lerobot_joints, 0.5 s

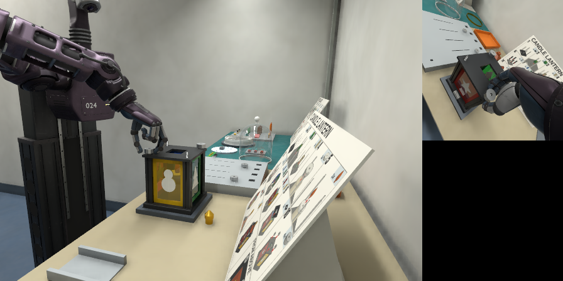R joints 118 51 -126 129 67 -41 50, 437 -99 134, -2 0 -100, 78 62 -2, 26, tips 12 20 104, 20 59 105, 5 59 105, -9 35 51, -18 34 47. Torso joints 641. Base. Camera 900 -563 287, -51 84 -20, 85 52 2
{"j1.pos": 117.7, "j2.pos": 51.2, "j3.pos": -126.2, "j4.pos": 128.5, "j5.pos": 66.9, "j6.pos": -40.6, "j7.pos": 49.9, "grip.pos": 32, "thumb_x.pos": 12.3, "thumb_y.pos": 19.9, "thumb_z.pos": 104.3, "index_x.pos": 20.2, "index_y.pos": 58.5, "index_z.pos": 104.9, "middle_x.pos": 5.0, "middle_y.pos": 58.7, "middle_z.pos": 104.8, "ring_x.pos": -8.8, "ring_y.pos": 34.6, "ring_z.pos": 51.0, "little_x.pos": -18.2, "little_y.pos": 33.5, "little_z.pos": 46.8, "t1.pos": 641.2, "forward.pos": 0.0, "left.pos": 0.0, "turn_left.pos": 0.0}

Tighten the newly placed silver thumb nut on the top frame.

{"j1.pos": 107.0, "j2.pos": 52.3, "j3.pos": -114.8, "j4.pos": 111.1, "j5.pos": 119.3, "j6.pos": -44.3, "j7.pos": -38.3, "grip.pos": 33, "thumb_x.pos": 12.5, "thumb_y.pos": 19.9, "thumb_z.pos": 104.3, "index_x.pos": 20.2, "index_y.pos": 59.5, "index_z.pos": 104.9, "middle_x.pos": 5.0, "middle_y.pos": 58.4, "middle_z.pos": 104.8, "ring_x.pos": -8.7, "ring_y.pos": 34.5, "ring_z.pos": 54.7, "little_x.pos": -17.6, "little_y.pos": 33.6, "little_z.pos": 48.8, "t1.pos": 641.3, "forward.pos": -0.1, "left.pos": 0.1, "turn_left.pos": 0.0}
